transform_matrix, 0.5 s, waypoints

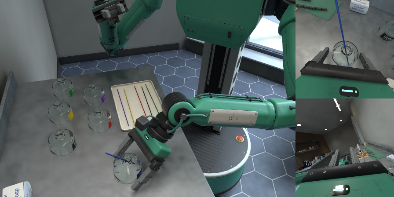R 499 -195 312, 64 71 31, 77 -59 -24, 34. L 776 20 24, 62 -36 -70, -50 -86 -1, 102. Camera 1110 282 610, -66 -40 -63, -51 86 0
right matrix: -0.011 0.771 0.637 0.499 -0.391 -0.590 0.707 -0.195 0.920 -0.241 0.308 0.312; gripper: 0.034
left matrix: 0.604 -0.504 0.618 0.776 -0.357 -0.864 -0.355 0.020 0.713 -0.006 -0.701 0.024; gripper: 0.102

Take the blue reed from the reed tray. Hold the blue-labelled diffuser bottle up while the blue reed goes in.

right matrix: -0.012 0.771 0.637 0.499 -0.390 -0.590 0.707 -0.194 0.921 -0.239 0.308 0.313
left matrix: 0.604 -0.504 0.618 0.728 -0.357 -0.864 -0.355 0.048 0.712 -0.006 -0.702 0.095
